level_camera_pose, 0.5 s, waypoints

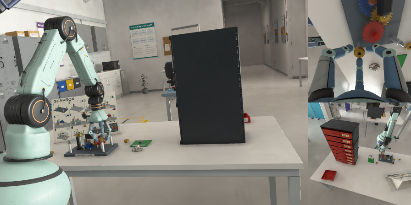R -316 381 1415, 0 100 0, 82 0 57, 37, tips 0 -27 147, 23 13 147, -23 13 146. Base. Camera 472, -2 16 99, 99 12 0
R421595604500600500582500557037t500500500i500500500m500500500 B500500500

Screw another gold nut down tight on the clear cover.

R421595604500600500484500599037
